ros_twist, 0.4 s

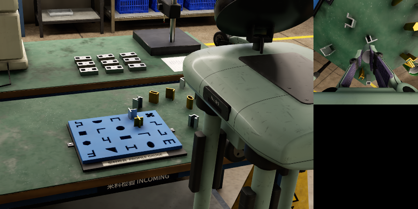R 661 -190 120, 0 -1 -100, 75 -66 0, 18. Base. Camera -737 597 851, 84 -31 -44, -33 -94 4

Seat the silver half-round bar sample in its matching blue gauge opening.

twist: {linear: {x: 0.065, y: 0.269, z: -0.001}, angular: {x: 0.00, y: -0.01, z: 0.42}}
gripper: {position: 0.009}
cmd_vel: {linear: {x: 0.000, y: 0.000}, angular: {z: 0.000}}
